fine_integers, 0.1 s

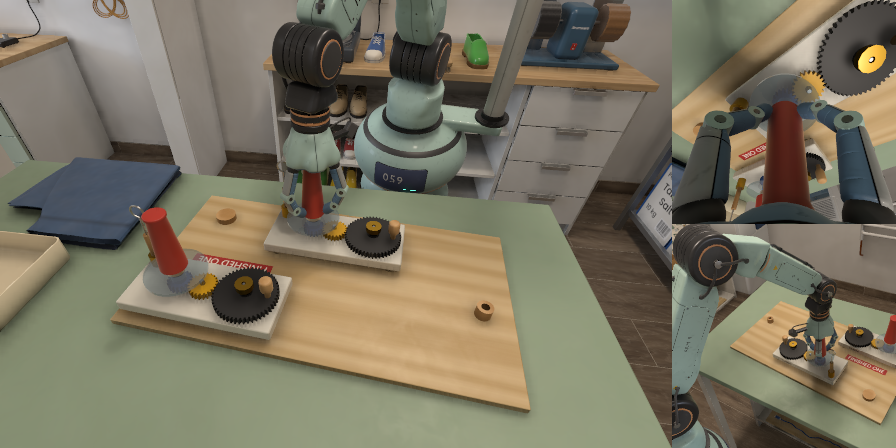R 436 -108 921, 1 -1 -100, 85 52 1, 33, tips 0 -23 146, 22 13 145, -22 13 146. Base. Camera 924 84 1318, -73 -22 -65, -30 95 1
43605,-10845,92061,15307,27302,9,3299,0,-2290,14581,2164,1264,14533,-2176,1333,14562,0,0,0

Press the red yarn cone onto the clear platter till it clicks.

43604,-10844,92361,15315,27308,16,1791,0,-1403,14269,1163,666,14132,-1083,685,14156,-5,-5,0
